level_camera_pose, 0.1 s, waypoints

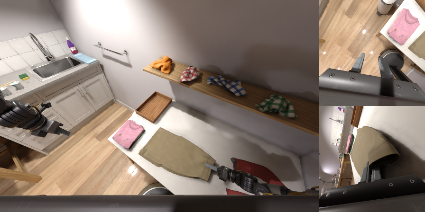R 320 788 179, -75 43 50, 62 73 28, 5. L -495 496 260, 2 99 17, 99 0 -15, 41. Base. Head 0 48. Camera 1609, 0 74 67, 100 0 0
R580697295425543550562573528005 L376624315502599517599500485041 B500500500 E500500

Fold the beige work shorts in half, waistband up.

R581697294426543551562574528000 L377624316503599517599500484041 B500500501 E501500
